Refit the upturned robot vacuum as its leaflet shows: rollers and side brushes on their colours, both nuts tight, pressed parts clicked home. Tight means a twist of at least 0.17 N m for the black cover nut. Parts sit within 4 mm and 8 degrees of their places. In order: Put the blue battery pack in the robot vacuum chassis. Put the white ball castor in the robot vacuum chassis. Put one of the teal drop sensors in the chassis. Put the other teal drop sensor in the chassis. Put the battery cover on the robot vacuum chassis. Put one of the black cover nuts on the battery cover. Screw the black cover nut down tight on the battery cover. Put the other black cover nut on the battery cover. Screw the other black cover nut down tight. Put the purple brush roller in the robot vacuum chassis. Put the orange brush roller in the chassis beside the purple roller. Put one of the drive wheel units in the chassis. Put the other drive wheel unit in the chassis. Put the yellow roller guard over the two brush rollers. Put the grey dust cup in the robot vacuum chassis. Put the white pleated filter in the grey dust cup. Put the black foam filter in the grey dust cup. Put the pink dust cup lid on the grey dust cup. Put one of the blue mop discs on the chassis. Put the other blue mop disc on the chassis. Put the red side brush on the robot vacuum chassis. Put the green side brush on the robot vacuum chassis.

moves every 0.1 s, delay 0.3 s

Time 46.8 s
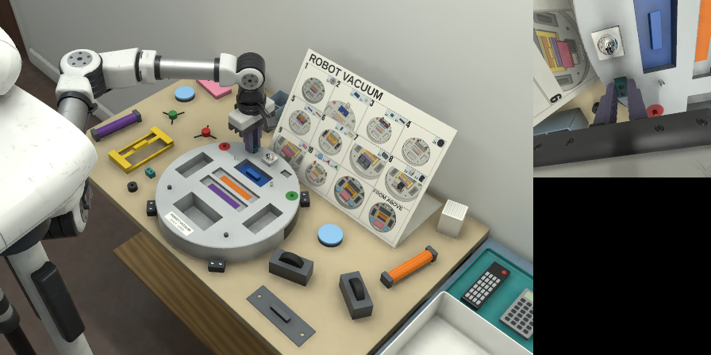C546 R493761531500600500429500429015e403698522

R500511500
R500513500
R500516500
R501501501
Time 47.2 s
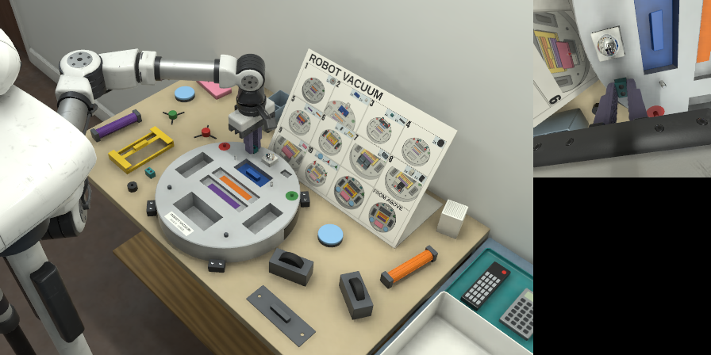C546 R493761531501600500429500429015e403698522

R500501501
hold
hold
hold
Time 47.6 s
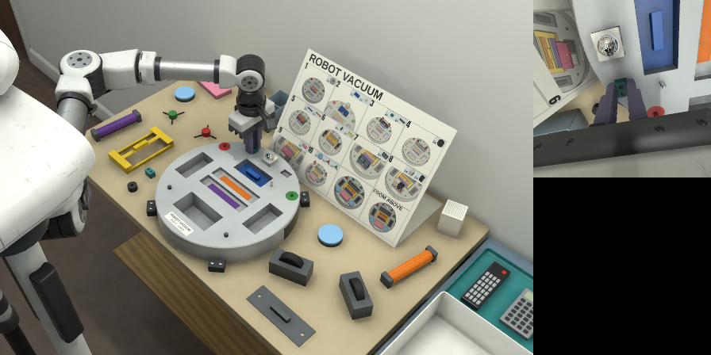C546 R493761531500600500429500429015e404698522

hold
R500500500
hold
R500499500
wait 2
R500500500
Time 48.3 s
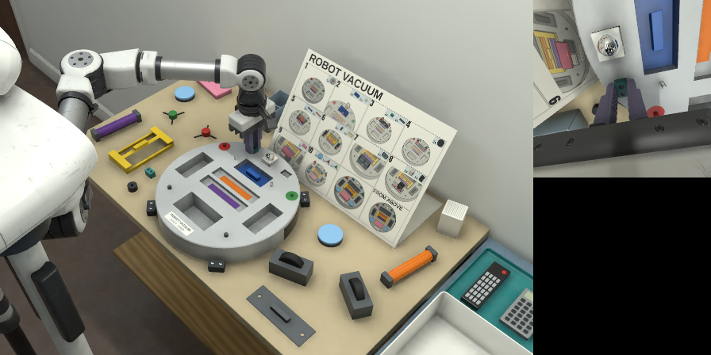C546 R493761531500600500429500429015e404698522

R500500500500500500510
R500500500500500500506
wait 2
R500498500
R499488500
R495477499500500500503
R478477497
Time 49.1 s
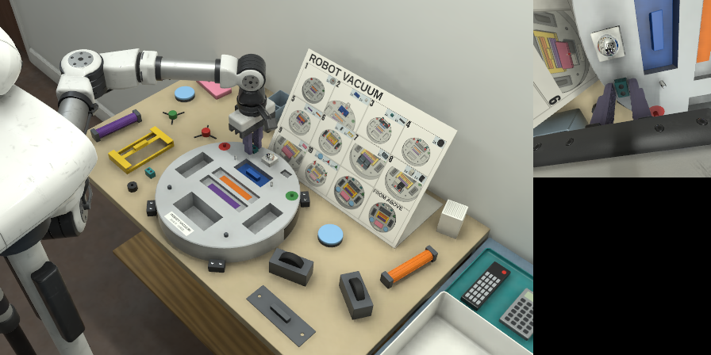C546 R493761531500600500429500429021e404698522

R460485496500500500506
R449494495
R446499494499500500504
R445501493
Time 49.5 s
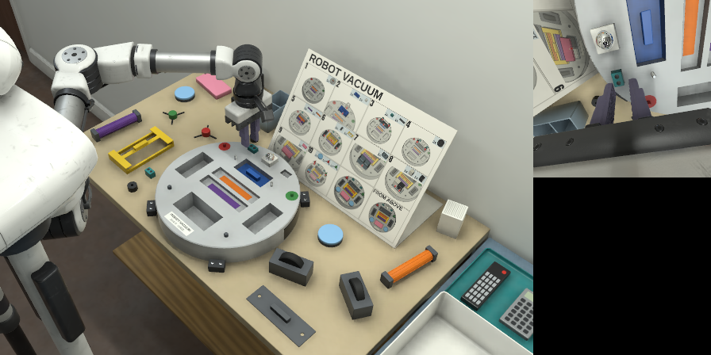C546 R489754530500600500429500429024e400694521

R445502493
R446503494500501501500
R446504494500501501505
R446507494
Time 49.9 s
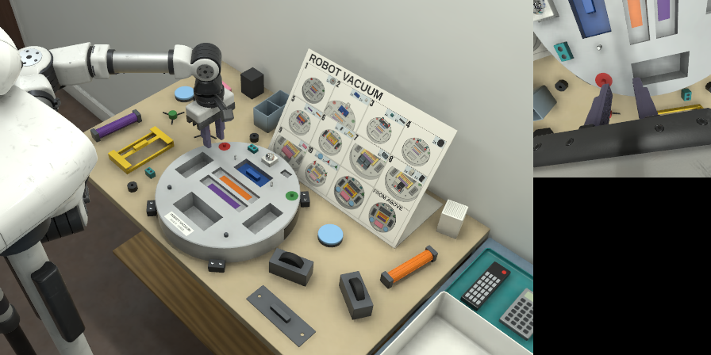C546 R467752527501600500430500429031e377693516

R447511494
R456518495e463512472
R467524497e475515479
R481524498e486515488
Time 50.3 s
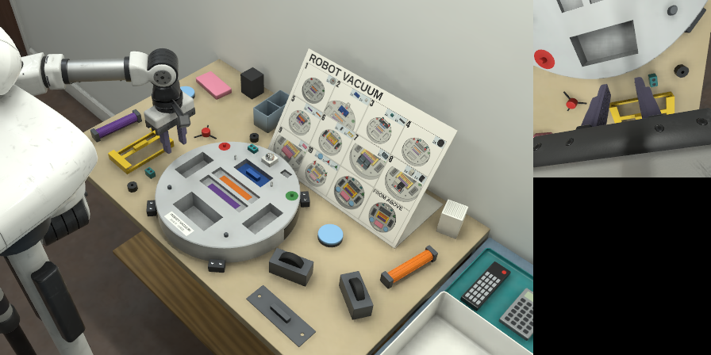C546 R443754524501600500429501430036e355694505

R491519499e495509495
R497511500e499505499
hold
hold
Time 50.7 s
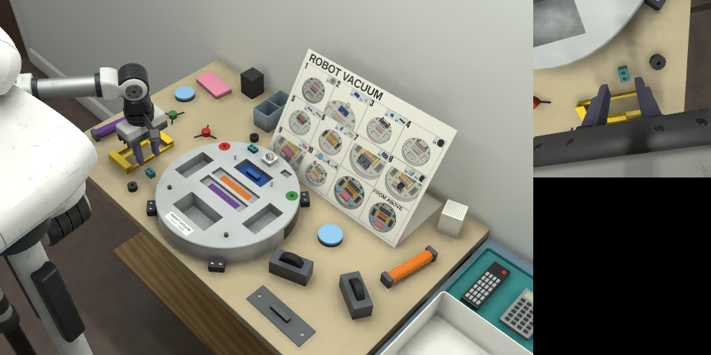C546 R429763522500600500429500430036e343699495

hold
R502509500
R502518499500499500500
R501519499
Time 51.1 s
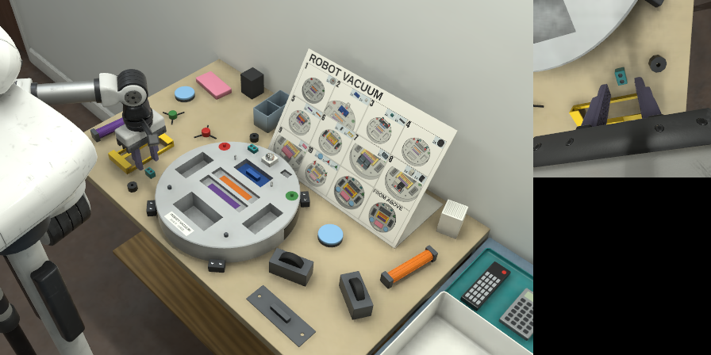C546 R428766522500600500429500430036e342701494

R501515500
R500509500
hold
hold
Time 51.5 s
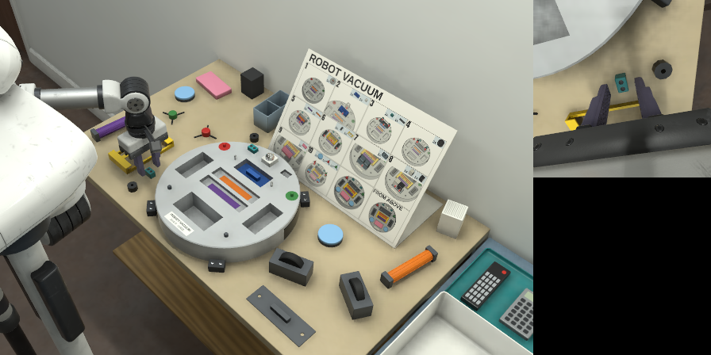C546 R429771522500600500429500429036e343703495

R500499500500500500471
hold
hold
hold
hold
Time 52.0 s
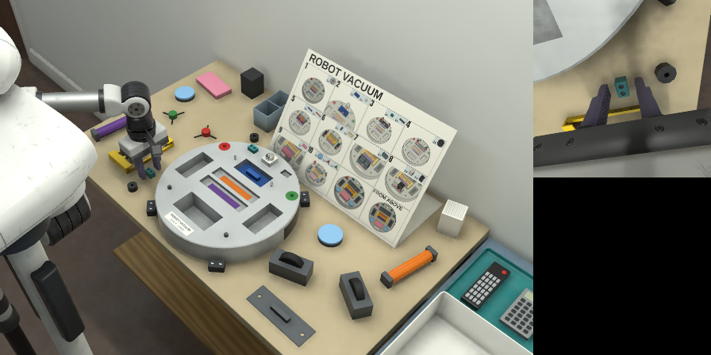C546 R429773522500600500429500429036e343704495

hold
R500498500
R500488500
R501476500
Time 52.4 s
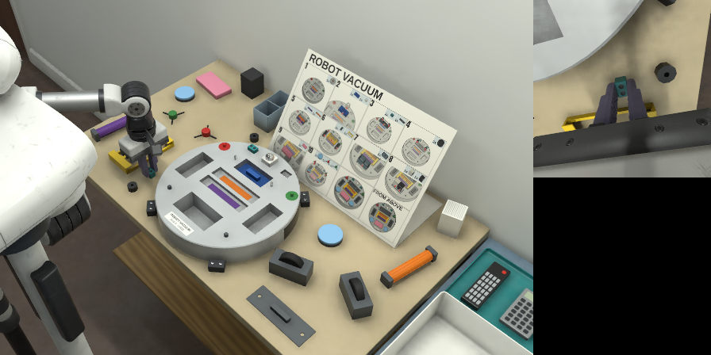C546 R429773522500600500429500429015e343704495

R505463499
R512457498
R525462496
R539472494
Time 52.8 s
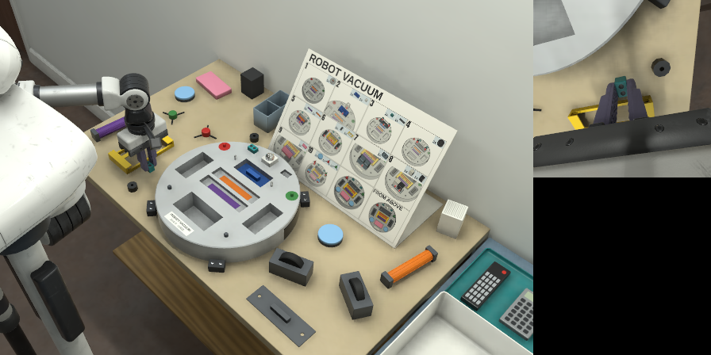C546 R429766522500600500430500429015e343701495

R547483493
R551491492
R552495492
R552497492
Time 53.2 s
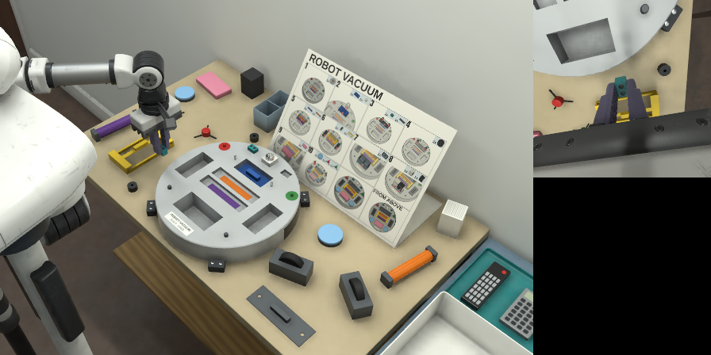C546 R441751520500600500429500429015e351693502

R552497492
R552497491
R551498491
R551498492e551501510
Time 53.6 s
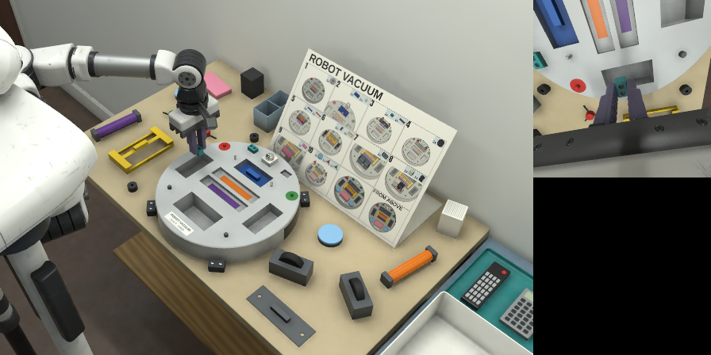C546 R464749517499600500429499429015e371690514

R552497492e551502507
R552497492
R551499492
R549502492
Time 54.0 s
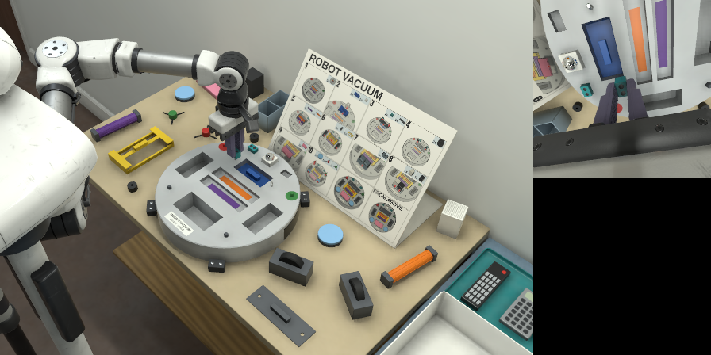C546 R486748514499600499430499429015e394689520

R540510494
R529518496
R516520498
R506518499
